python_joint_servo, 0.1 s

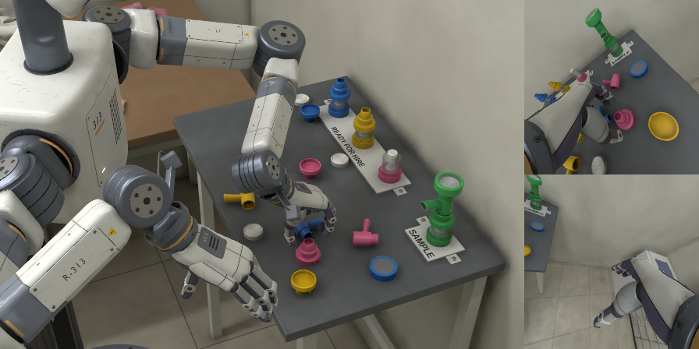R joints 114 88 -83 135 85 -86 47, 400 -330 319, 0 0 -100, 100 0 0, 96, tips 15 -12 123, 21 106 124, 4 106 125, -13 107 122, -28 104 102. L joints 79 20 -99 111 46 -105 128, 484 56 66, 0 0 -100, -81 -59 0, 56, tips 15 -11 124, 24 -83 125, 6 -82 125, -10 -40 66, -22 -39 60. Torso joints 738. Base. Camera 561 -1046 1186, -11 74 -66, 99 14 -1
right.servo_j([1.990, 1.544, -1.449, 2.360, 1.492, -1.502, 0.819])
right.gripper.move(0.096)
right.move_thumb(0.015, -0.012, 0.123)
right.move_index(0.021, 0.106, 0.124)
right.move_middle(0.004, 0.106, 0.125)
right.move_ring(-0.013, 0.107, 0.122)
right.move_little(-0.028, 0.104, 0.102)
left.servo_j([1.374, 0.350, -1.733, 1.943, 0.810, -1.836, 2.226])
left.gripper.move(0.056)
left.move_thumb(0.015, -0.011, 0.124)
left.move_index(0.024, -0.083, 0.125)
left.move_middle(0.006, -0.082, 0.125)
left.move_ring(-0.010, -0.040, 0.066)
left.move_little(-0.022, -0.039, 0.060)
torso.move(0.738)
base.move(0.000, 0.000, 0.000)

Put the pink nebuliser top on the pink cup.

right.servo_j([1.990, 1.543, -1.449, 2.360, 1.492, -1.502, 0.819])
left.servo_j([1.359, 0.346, -1.741, 1.931, 0.797, -1.830, 2.234])
left.gripper.move(0.050)
left.move_thumb(0.015, -0.016, 0.124)
left.move_index(0.024, -0.078, 0.125)
left.move_middle(0.006, -0.077, 0.125)
left.move_little(-0.021, -0.039, 0.060)
